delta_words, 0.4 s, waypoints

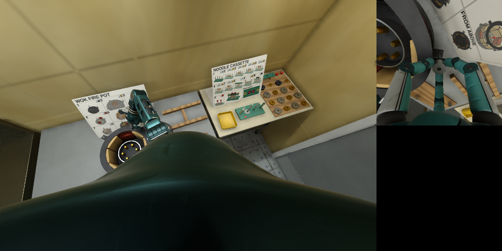R -296 777 355, 1 100 0, 74 0 68, 25, tips 0 -21 154, 18 10 154, -18 10 153. Base. Camera 911, 0 91 41, 100 0 0

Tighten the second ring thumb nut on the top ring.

R right 1 down 1 cw 56 close 19t500529480i466480472m533481473 B500500500
